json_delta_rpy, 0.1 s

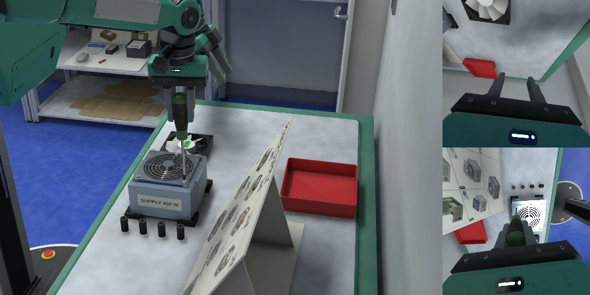R 556 -183 267, 1 0 -100, -99 -13 -1, 29. L 563 182 202, 57 -5 -82, 8 100 0, 50. Base. Camera 859 -1146 795, -19 84 -52, 98 22 0

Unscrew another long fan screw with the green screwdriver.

{"right": {"position": {"x": -0.4, "y": -0.2, "z": -1.6}, "rotation": {"roll": 0.0, "pitch": 0.0, "yaw": 5.5}, "grip": 0.00}}
